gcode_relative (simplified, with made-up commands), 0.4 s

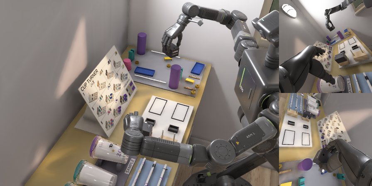R 346 -421 1069, 0 0 -100, 84 54 0, 46, tips 16 16 124, 20 76 125, 4 76 125, -13 76 122, -27 72 109. L 570 179 1045, -3 -45 -89, 11 89 -45, 96, tips 15 12 123, 21 -106 124, 4 -106 125, -13 -107 122, -28 -104 102. Base. Camera 669 1136 2029, -8 -77 -63, -100 6 6

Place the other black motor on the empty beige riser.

T1 G91 G1 X9.6 Y92.3 Z-13.5 A-0.3 B0.0 C6.2 S30.5
